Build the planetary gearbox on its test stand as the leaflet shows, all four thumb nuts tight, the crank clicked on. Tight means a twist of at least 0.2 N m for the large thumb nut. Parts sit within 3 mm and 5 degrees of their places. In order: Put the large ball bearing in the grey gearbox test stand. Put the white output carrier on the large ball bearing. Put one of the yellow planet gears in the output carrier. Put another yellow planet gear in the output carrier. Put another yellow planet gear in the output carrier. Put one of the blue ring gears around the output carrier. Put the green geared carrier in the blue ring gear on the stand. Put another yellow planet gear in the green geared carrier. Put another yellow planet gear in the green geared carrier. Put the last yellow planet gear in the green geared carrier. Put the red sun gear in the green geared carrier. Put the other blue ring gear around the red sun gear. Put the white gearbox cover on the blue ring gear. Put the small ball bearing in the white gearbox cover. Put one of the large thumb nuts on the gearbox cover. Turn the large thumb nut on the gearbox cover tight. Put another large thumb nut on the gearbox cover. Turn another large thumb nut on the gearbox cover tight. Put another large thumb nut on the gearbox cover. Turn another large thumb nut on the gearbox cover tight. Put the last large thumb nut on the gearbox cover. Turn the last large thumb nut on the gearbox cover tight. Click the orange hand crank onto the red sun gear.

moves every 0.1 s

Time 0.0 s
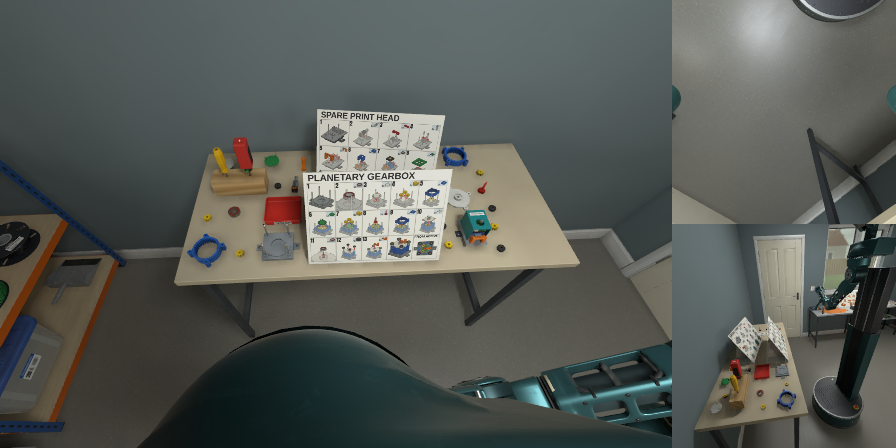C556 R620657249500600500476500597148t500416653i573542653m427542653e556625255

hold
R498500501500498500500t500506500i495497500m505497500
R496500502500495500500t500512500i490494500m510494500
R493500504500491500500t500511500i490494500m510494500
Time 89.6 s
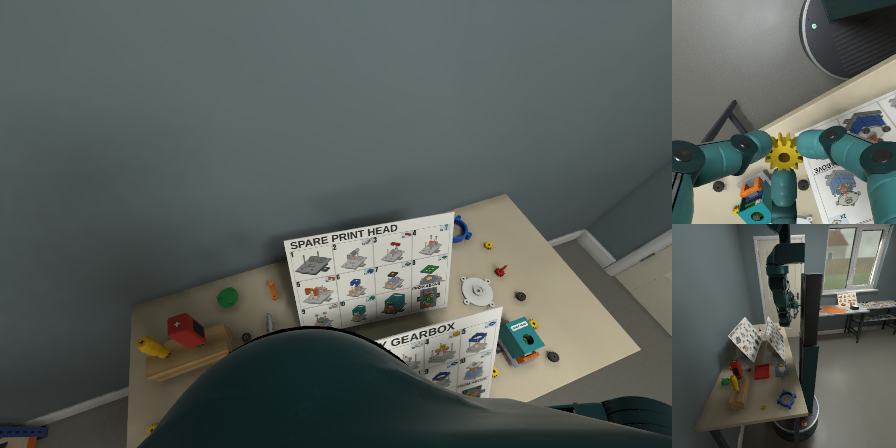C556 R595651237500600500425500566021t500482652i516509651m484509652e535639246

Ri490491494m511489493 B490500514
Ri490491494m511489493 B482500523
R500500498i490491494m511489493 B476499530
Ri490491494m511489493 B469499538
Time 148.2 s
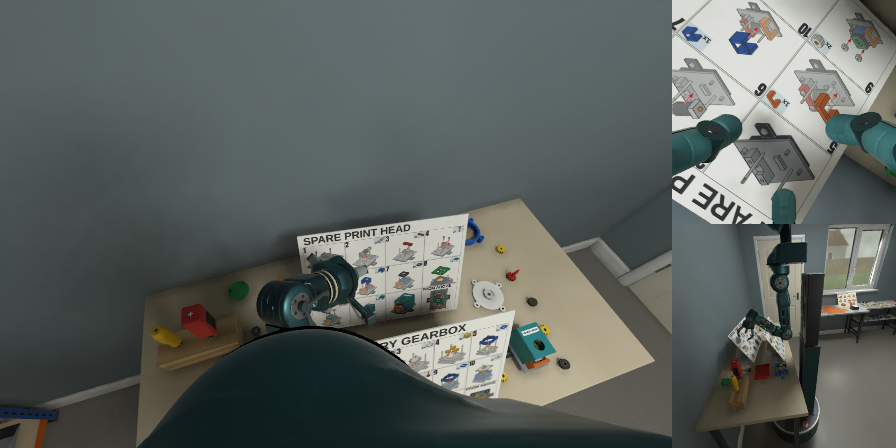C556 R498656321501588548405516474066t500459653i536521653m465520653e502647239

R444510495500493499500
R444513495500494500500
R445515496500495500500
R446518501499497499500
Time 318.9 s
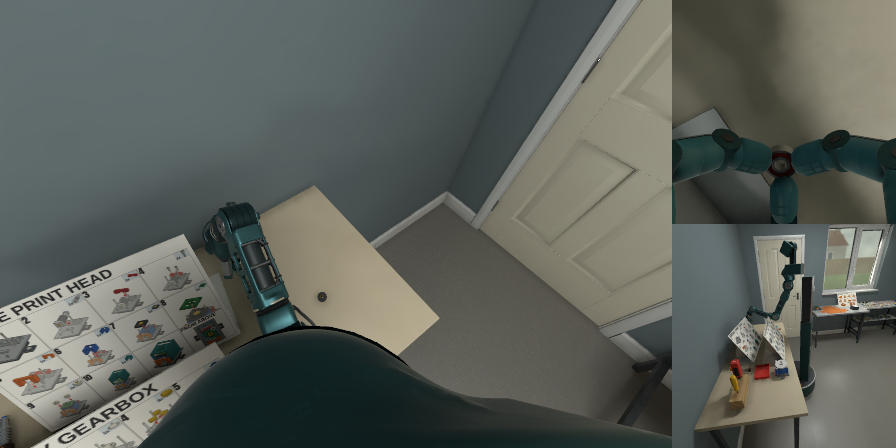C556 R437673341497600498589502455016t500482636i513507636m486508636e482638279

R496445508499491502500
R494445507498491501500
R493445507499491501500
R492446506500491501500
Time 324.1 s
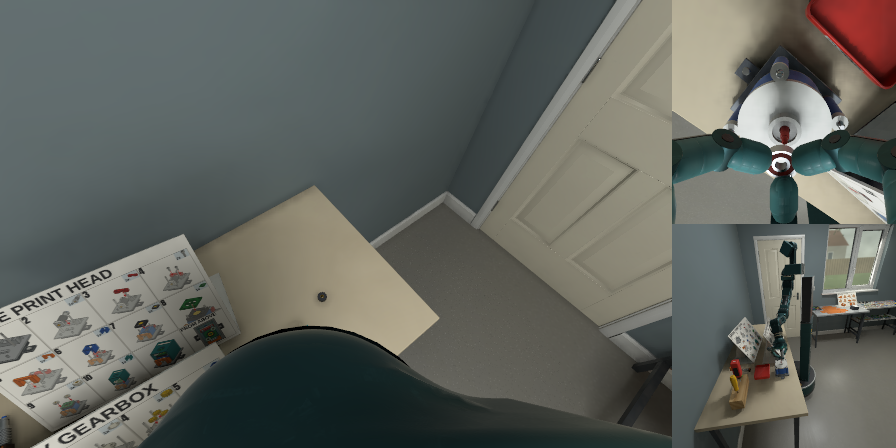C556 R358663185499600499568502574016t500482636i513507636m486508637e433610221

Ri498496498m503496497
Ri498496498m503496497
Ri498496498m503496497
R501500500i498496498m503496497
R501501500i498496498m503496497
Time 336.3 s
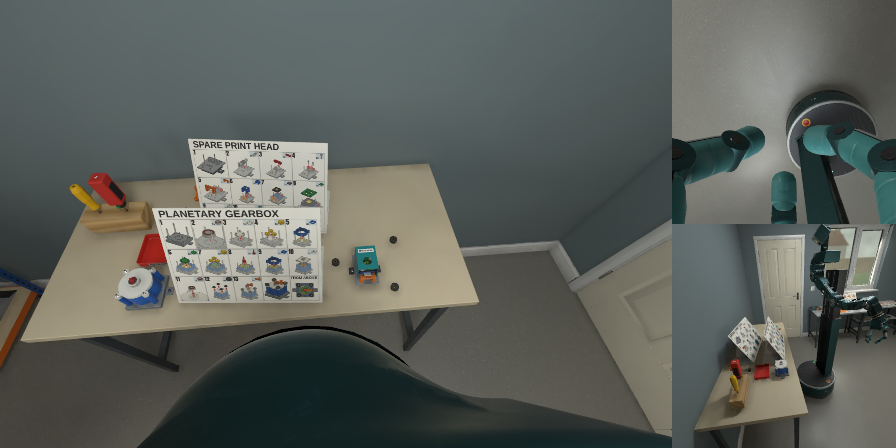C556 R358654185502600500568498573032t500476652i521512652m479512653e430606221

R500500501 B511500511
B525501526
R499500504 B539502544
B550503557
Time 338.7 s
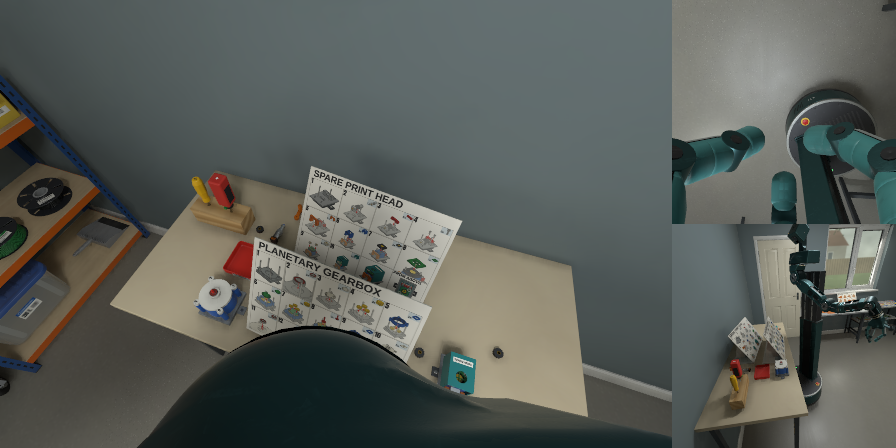C556 R359654189503600500569498572032t500476652i521512652m479512653e431608222

R506500530499505498500
R509500539499507498500
R512500547500509498500
R514500552500509498500
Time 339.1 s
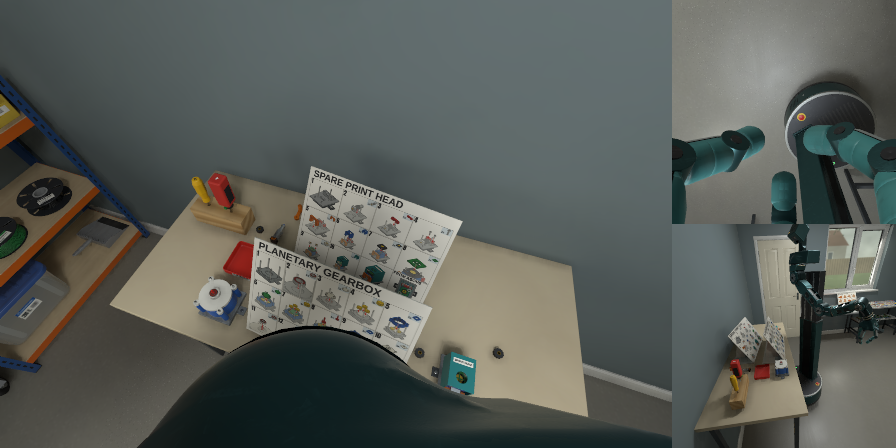C556 R362654204505600498576497565032t500476652i521512652m479512653e435615230

R515500554500510498500
R516499555500510498500
R517499554501510498500
R517499553500510498500
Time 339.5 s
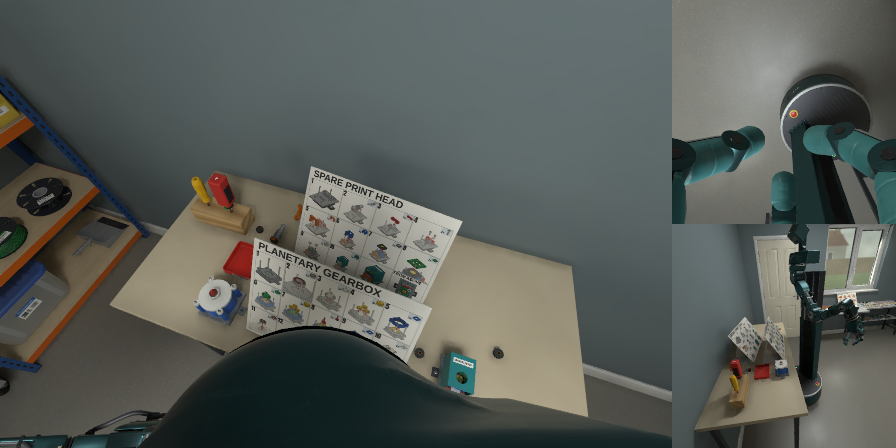C556 R369653227506600497584496553032t500476652i521512652m479512653e440623241

R518499553500511498500
R519498553500511499500
R520498552501510499500
R521498552501510499500
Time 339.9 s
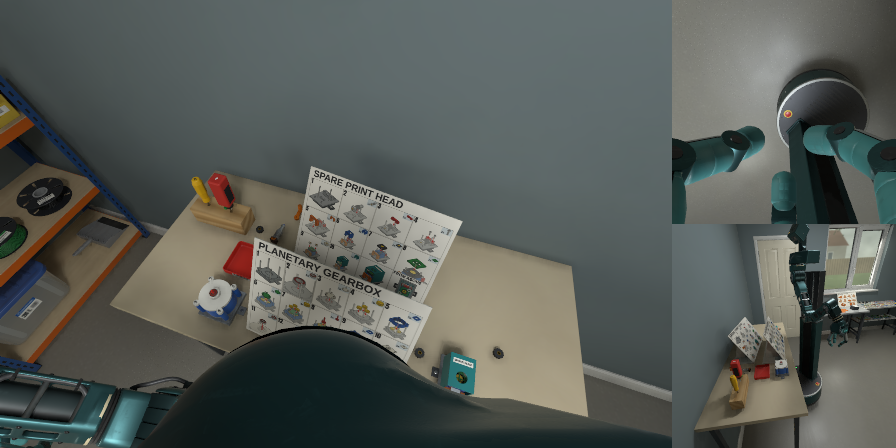C556 R378652251507600496592495538032t500476652i521512652m479512653e445627251

R522498552501510499500
R522497552500511499500
R522497551500511499500
R523496550501511500500
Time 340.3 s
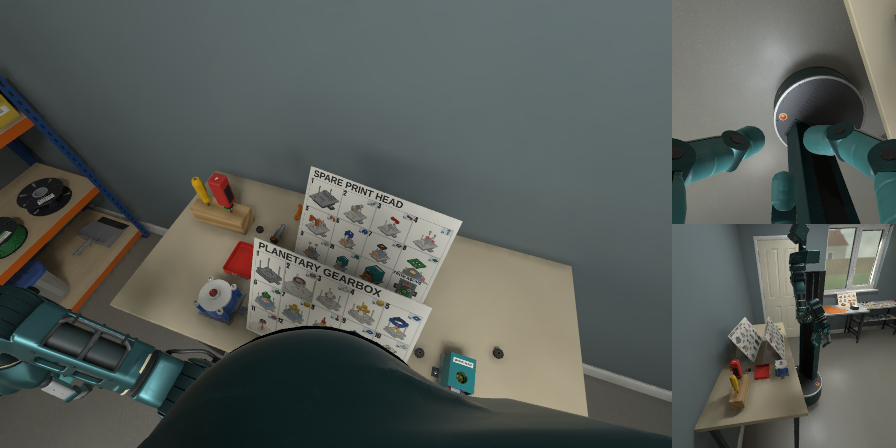C556 R387651273507600494597495523032t500476652i521512652m479512653e451630261

R524495550501511500500
R526496550501511500500
R527497549501511500500
R528498549501511499500
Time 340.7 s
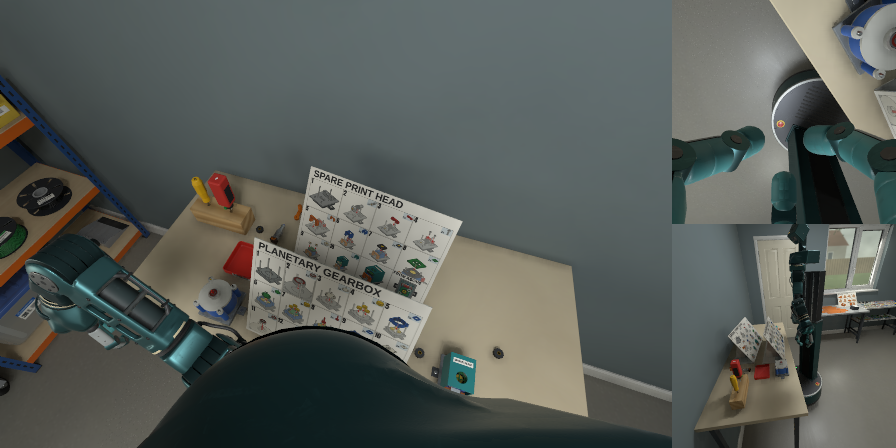C556 R398650294505600494600495507032t500476652i521512652m479512653e456631270

R528497548501511499500
R528497548501511500500
R529496547501511500500
R531495546501511500500
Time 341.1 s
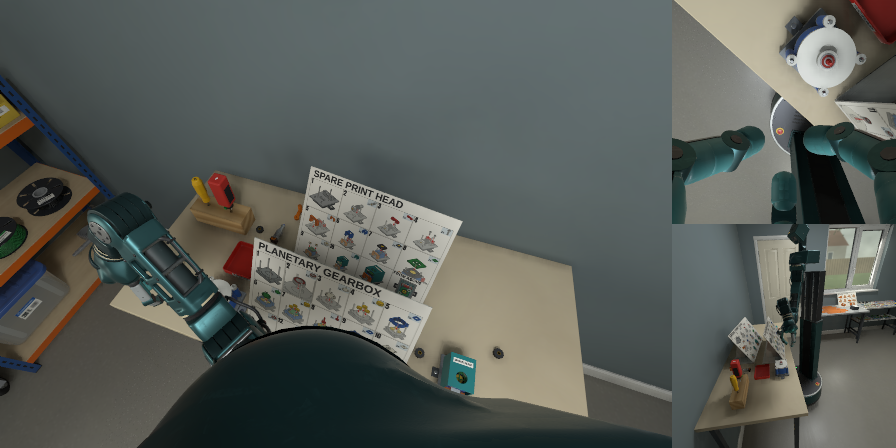C556 R410648314505600494599495491032t500476652i521512652m479512653e462630279

R533494546501511500500
R533495545502512501500
R534495544502512501500
R535496543501512500500
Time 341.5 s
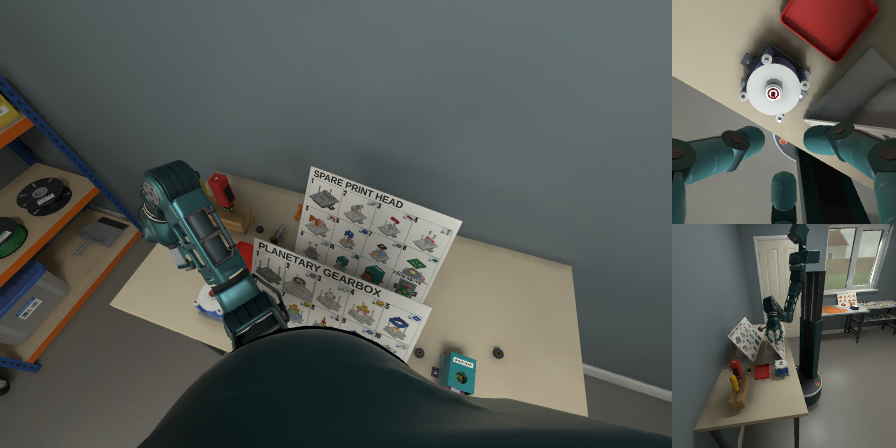C556 R424646333502600495596496473032t500476652i521512652m479512653e468629287

R537496542501512500500
R539497540501512501500
R542498537502512501500
R544499535502513500500
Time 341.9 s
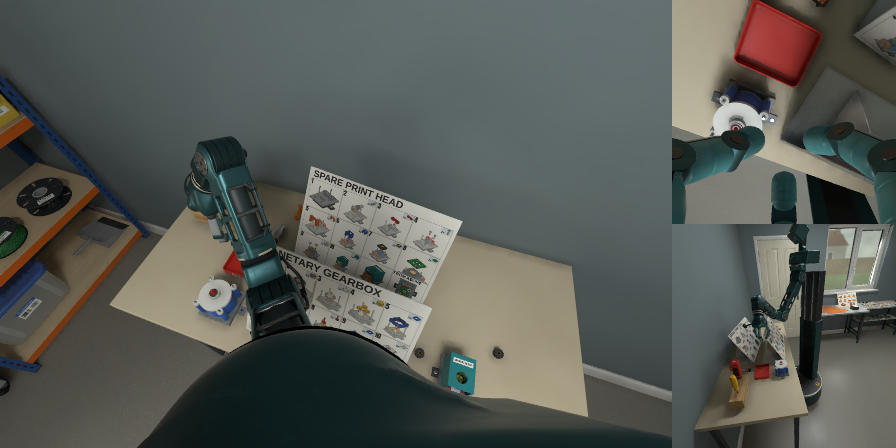C556 R440645350500600496590498457032t500476652i521512652m479512653e476626295

R542499531501512500500
R527499519501507500500
hold
hold
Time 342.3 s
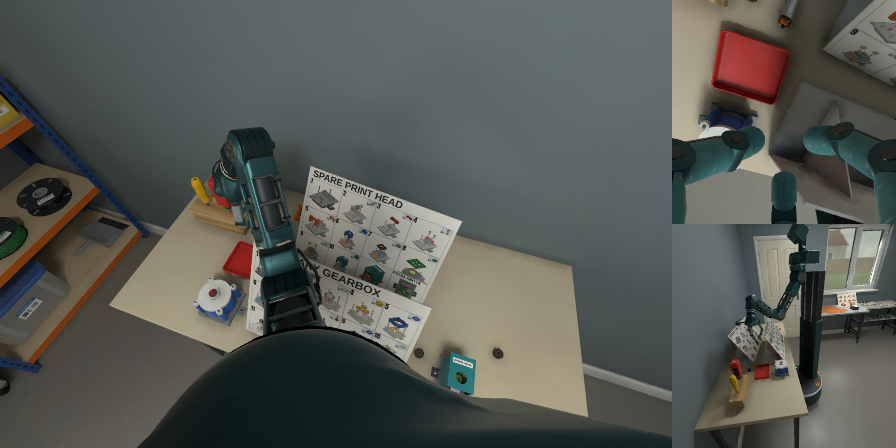C556 R449645357500600497586499449032t500476652i521512652m479512653e481625298

R498500499500500500500
hold
hold
R522500508500505500500
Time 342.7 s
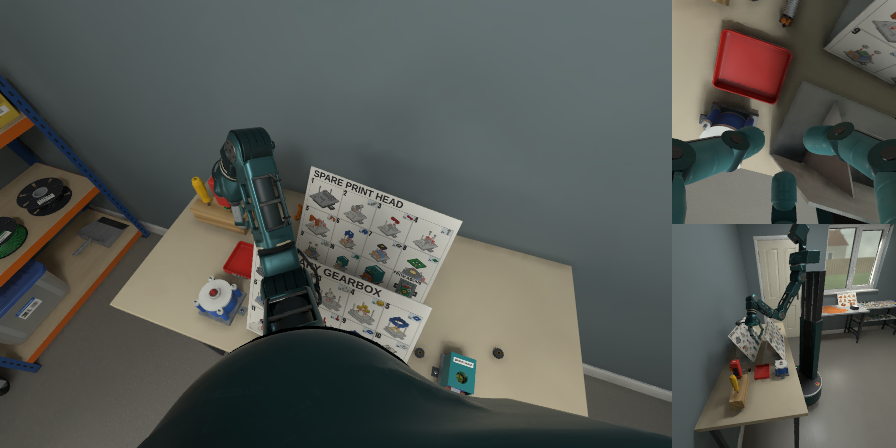C556 R450645357500600497586499449032t500476652i521512652m479512653e482625299

R543502514500511500500
R555505510500513501500
R556508502500512501500
R556510496500512500500
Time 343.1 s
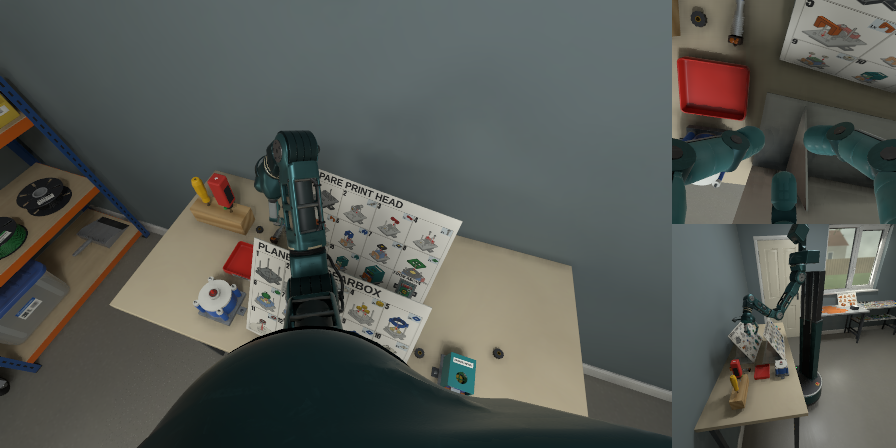C556 R469647360498600497576500435032t500476652i521512652m479512653e492628298

R554510492499512500500
R553511489499511500500
R553511487499511500500
R553512485499511500500
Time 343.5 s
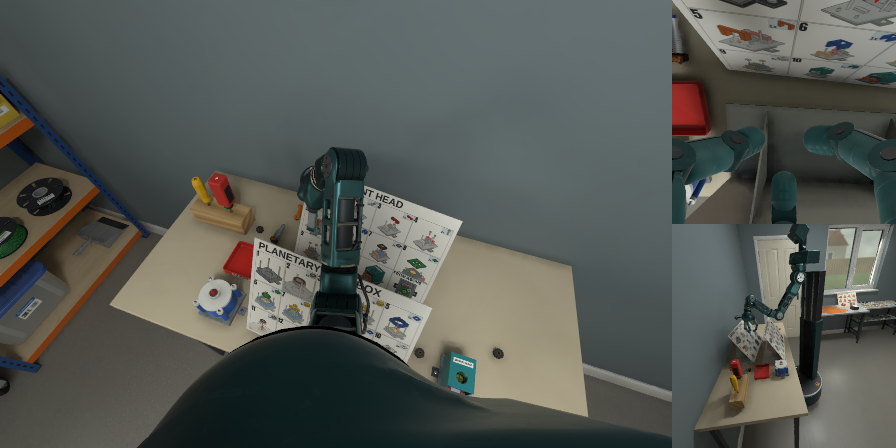C556 R495652356497600496563499422032t500476652i521512652m479512653e503633292

R552512483499511499500
R551512481499511499500
R550512480499511499500
R550512479500511500500
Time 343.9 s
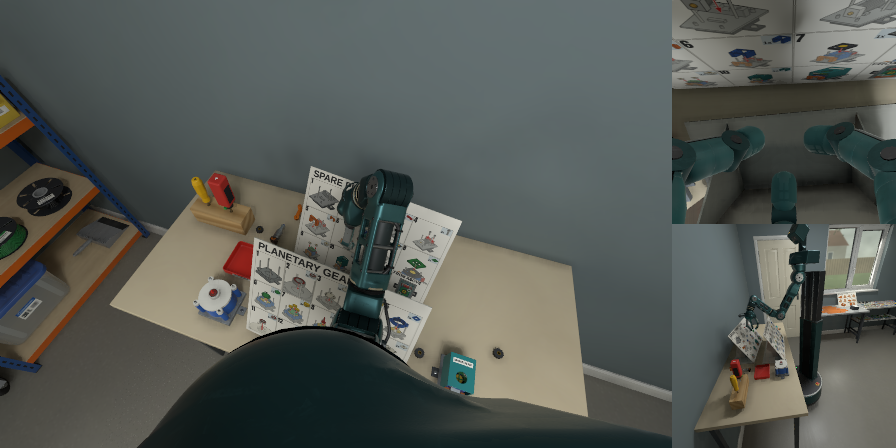C556 R514656349496600496551498414032t500476652i521512652m479512653e511636284

R550512478500511499500
R550512477499512499500
R549512476499512499500
R548513475499511499500
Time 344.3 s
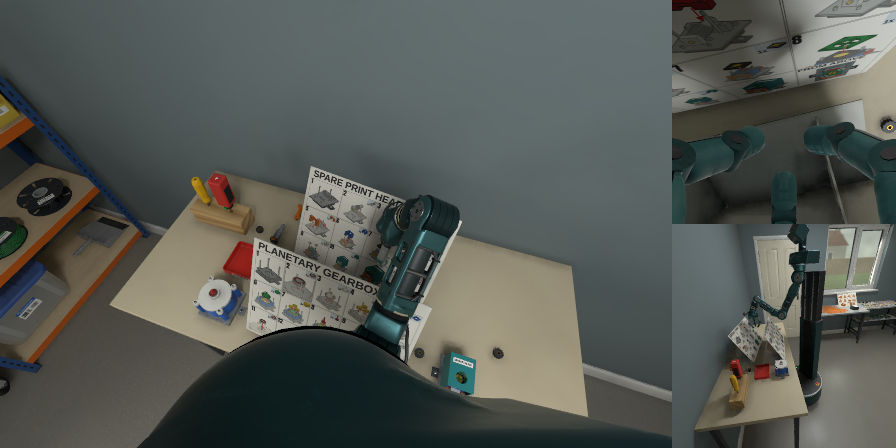C556 R535661340496600496536498407032t500476652i521512652m479512653e517639276

R548513474499511499500
R548512474500511499500
R548511474500512499500
R547512474500512498500
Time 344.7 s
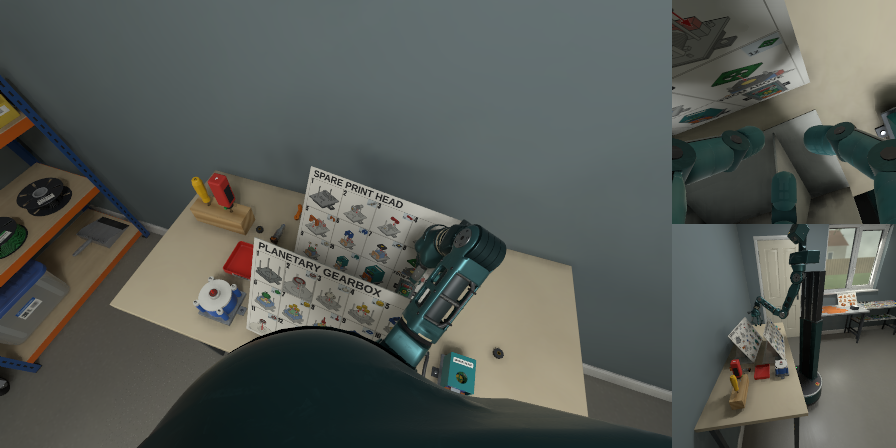C556 R558667327496600497518498402032t500476652i521512652m479512653e523640270

R547512473500512498500
R545514471500512499500
R544515470500512499500
R544516470500512499500
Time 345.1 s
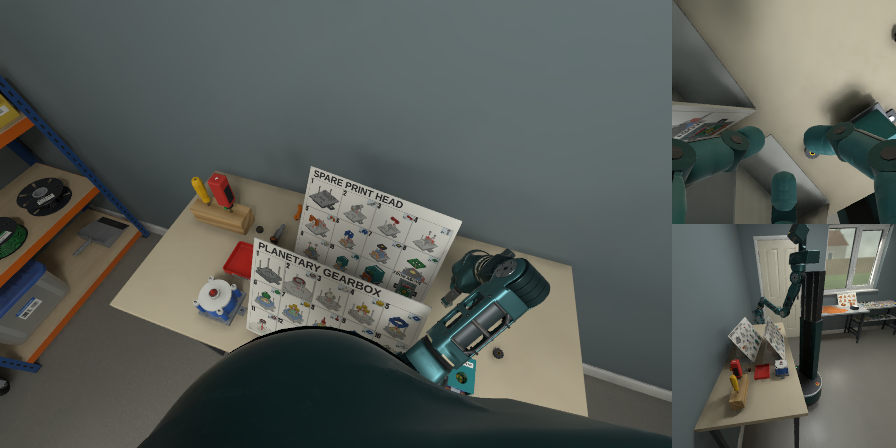C556 R575673317496600498502498400032t500476652i521512652m479512653e528640265

R543517470500512498500
R543519470500512498500
R542521470500513498500
R540524471500513498500
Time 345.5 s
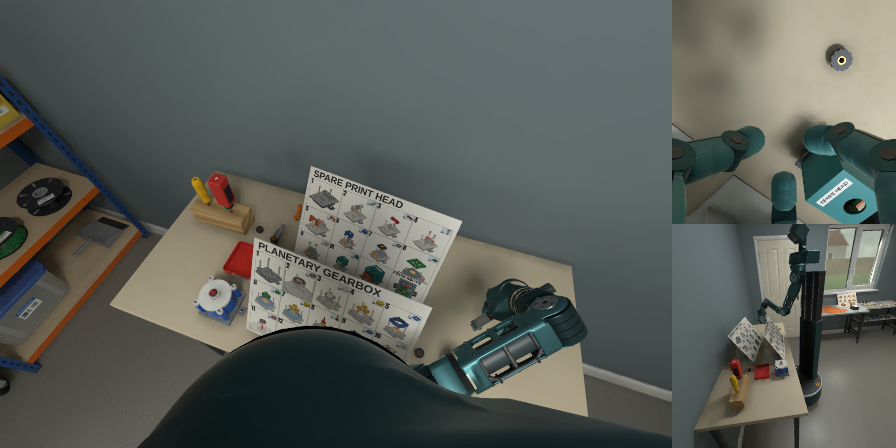C556 R595682303497600499482498402032t500476652i521512652m479512653e534638261

R537528472501514498500
R533532474501514498500
R528534477500513498500
R517530486500508498500
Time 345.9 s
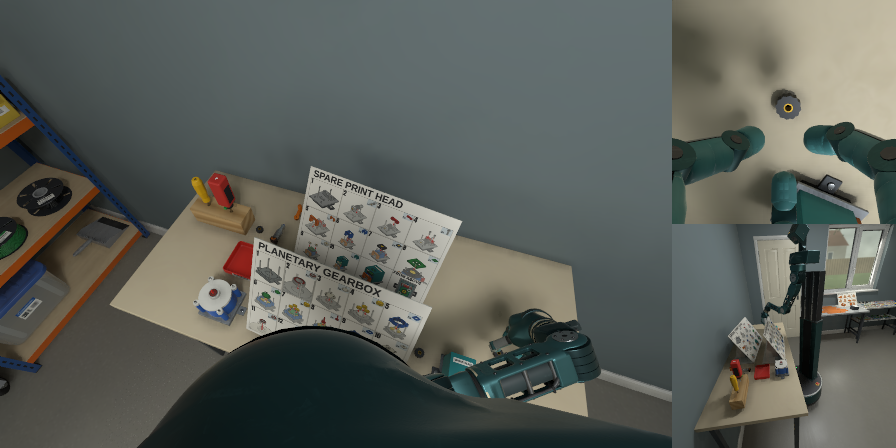C556 R607694294498600500465499406032t500476652i521512652m479512653e539636257

R507523494500504498500
R501513499
hold
R499500501
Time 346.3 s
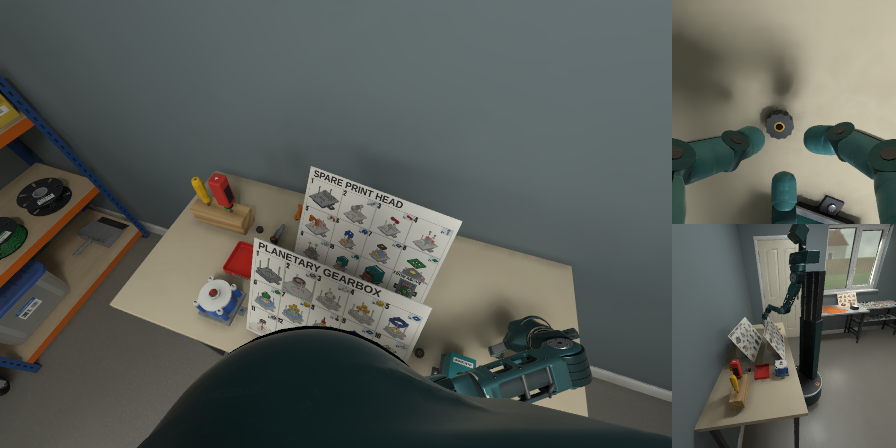C556 R609700292500600500462500408032t500476652i521512652m479512653e540636256

hold
hold
hold
R501509502
R502518503
